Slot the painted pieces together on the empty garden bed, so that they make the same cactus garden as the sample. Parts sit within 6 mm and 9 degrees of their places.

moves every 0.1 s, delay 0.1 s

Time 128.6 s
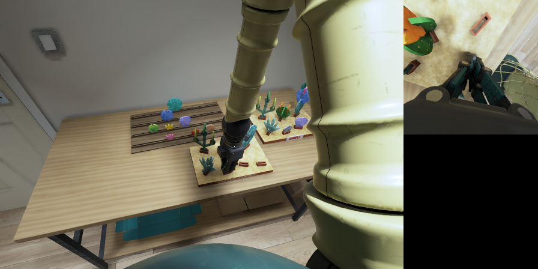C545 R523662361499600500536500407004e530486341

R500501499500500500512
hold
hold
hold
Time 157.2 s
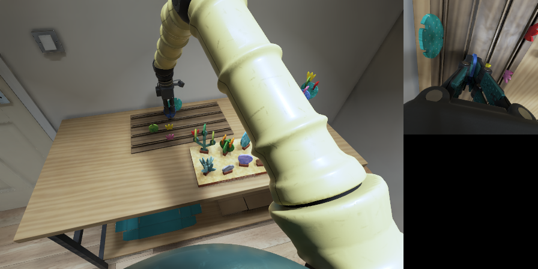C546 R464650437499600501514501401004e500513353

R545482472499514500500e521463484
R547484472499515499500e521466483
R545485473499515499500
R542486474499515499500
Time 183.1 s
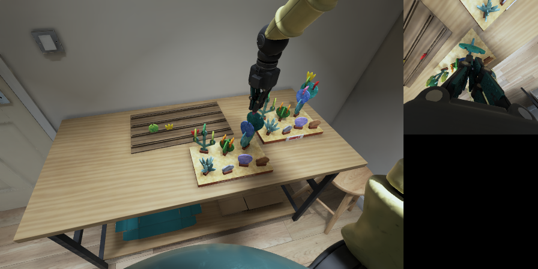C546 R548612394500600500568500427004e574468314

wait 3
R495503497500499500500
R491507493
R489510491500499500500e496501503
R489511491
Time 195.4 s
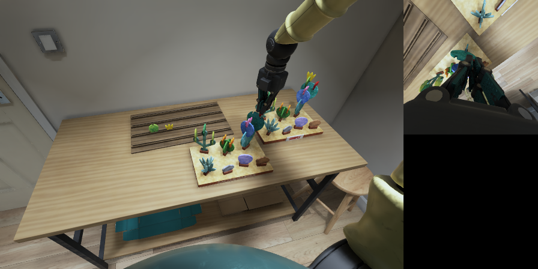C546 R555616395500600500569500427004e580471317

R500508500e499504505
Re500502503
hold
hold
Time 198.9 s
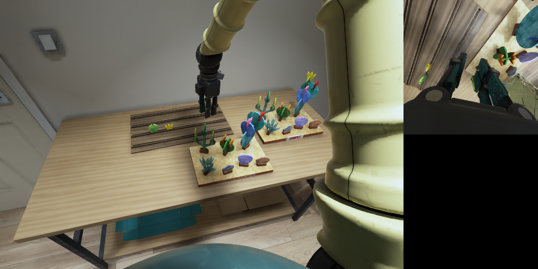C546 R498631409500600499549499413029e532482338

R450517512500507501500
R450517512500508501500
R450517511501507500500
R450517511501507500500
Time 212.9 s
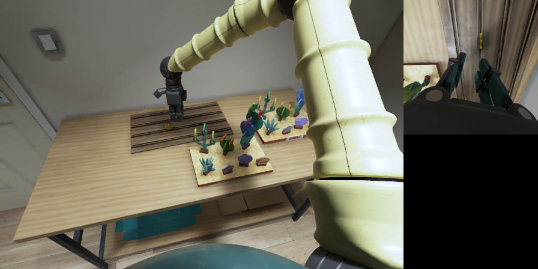C546 R466649423500600500502500600031e549522368

R476514506500483500500
R476515506500484500500e484522509
R480513504501487500500e488520508
R486511503501491500500e490514505
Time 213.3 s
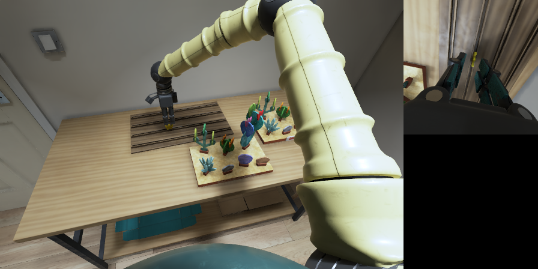C546 R457655425500600500479500598031e542532372

R492507501e493507502
R496504500500499501500
hold
hold
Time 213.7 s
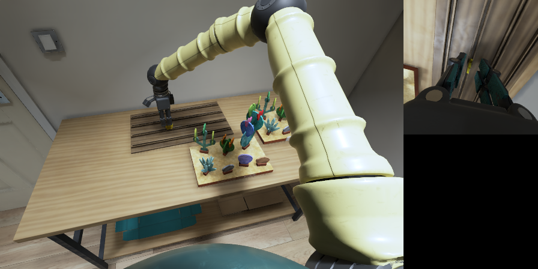C546 R454658426499600500475500597031e540534373

hold
hold
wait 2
R504505501
R507510501
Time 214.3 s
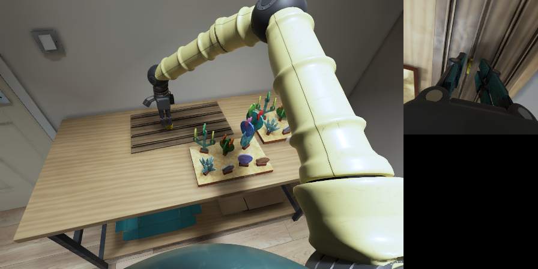C546 R454658426499600500475500597031e541535373

R506514501
R502514501500500499500
R500511500
R499507500
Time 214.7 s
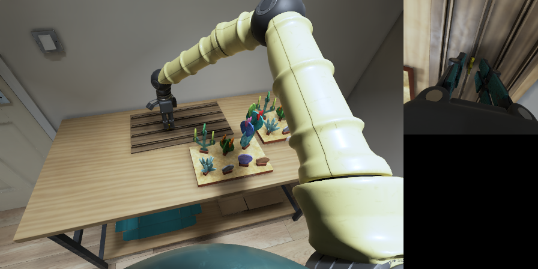C546 R456664426500600500475500597031e540537374

R500504500
hold
hold
R500499500500500500469
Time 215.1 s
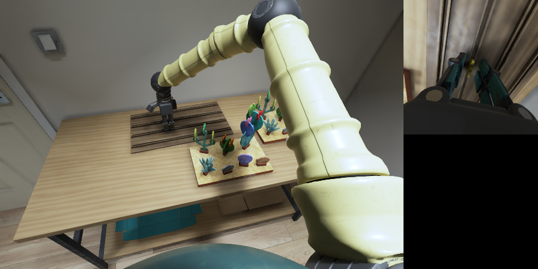C546 R456665426500600500475500597031e539538374

hold
hold
hold
R500500499
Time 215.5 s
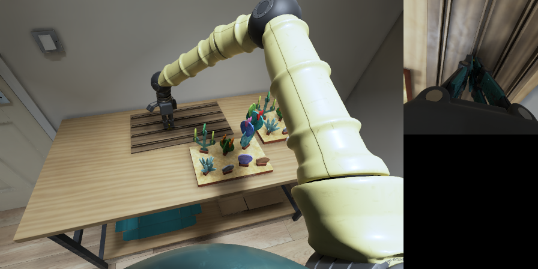C546 R456665427500600500475500597004e540538374

hold
hold
hold
R500496500
R500492500
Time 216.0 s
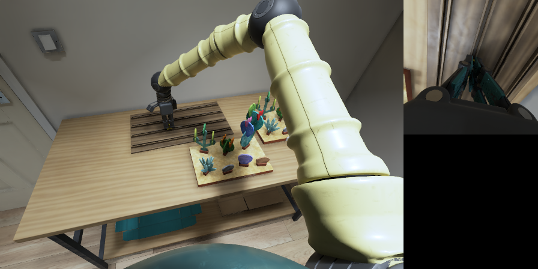C546 R457664426500600500475500597004e540538374

R502485499
R505479498500502500500
R515473496500506500500e519480494
R526470493500509500500e528475491
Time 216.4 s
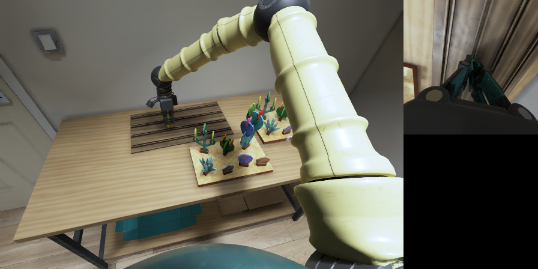C546 R460656426500600500479500598004e544531372

R536467492500512500500e534470487
R542468491499514500500
R545468490499516500500
R547469489499518499500
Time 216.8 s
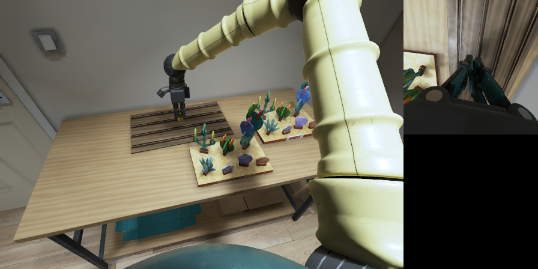C546 R480641421499600501503499600004e560518365

R546471489499517499500e538474479
R543473490499517499500e537478480
R543474491499517499500
R544473491500518500500
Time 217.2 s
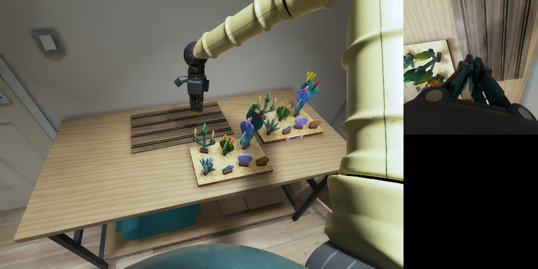C546 R499629417500600500529500596004e577507355

R544473489500518500500
R545473489499517499500e534482473
R546473490499517499500e535484472
R546472490499518499500e535485469
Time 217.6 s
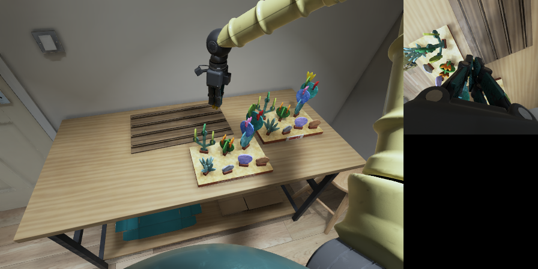C546 R516619413499600501550500586004e593498343

R546472489499516499500
R544474490499514499500
R539478491499512499500
R534483493500510499500
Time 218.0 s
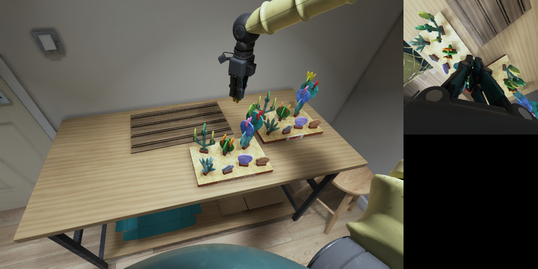C546 R535607409499600500568500573004e607493329

R527488494500507499500e518497483
R519493496499504499500
R511498498
hold
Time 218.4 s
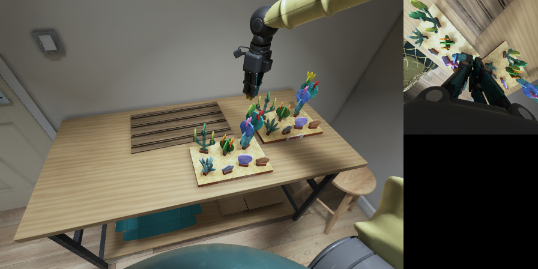C546 R544604407500600500573500568004e613493324

R500500500
hold
hold
hold
hold
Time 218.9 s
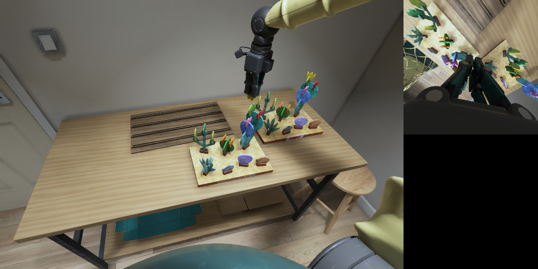C546 R544605407500600500573500569004e613493324

hold
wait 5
R503501495
R507503491
R507506492
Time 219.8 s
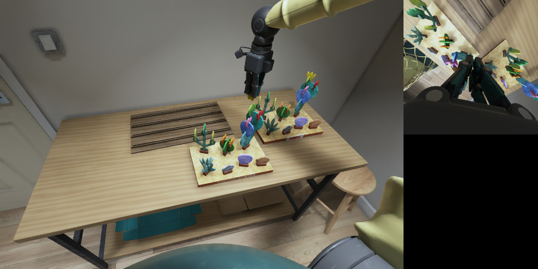C546 R546605405500600500573500569004e614492322

R504510495
R501511498
R500511500
R500509499e502505504
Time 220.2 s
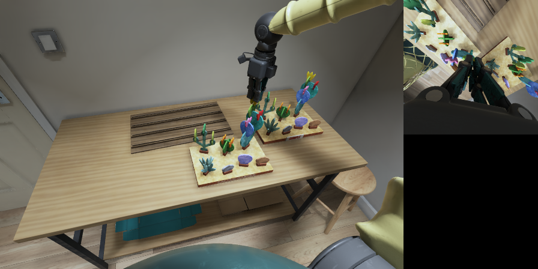C546 R547609404500600500573500569004e615493323

R500506499
R499503500
hold
hold
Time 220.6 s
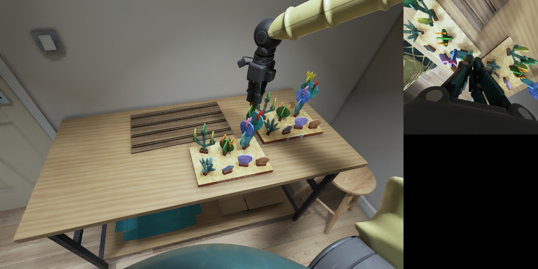C546 R547612404500600500573500569004e615495324

hold
R503499496502500501500
R506500493503500502500
R507500491503500503500
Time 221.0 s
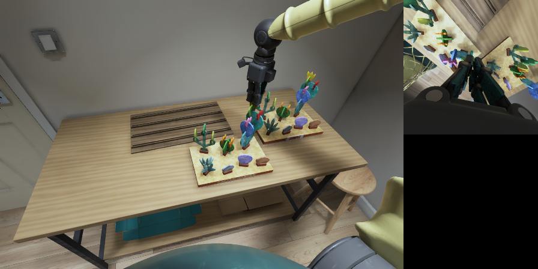C546 R548612403499600501573500569004e618495321

R508500491502500503500
R507500491502500502500
R505500493502500502500
R503499495
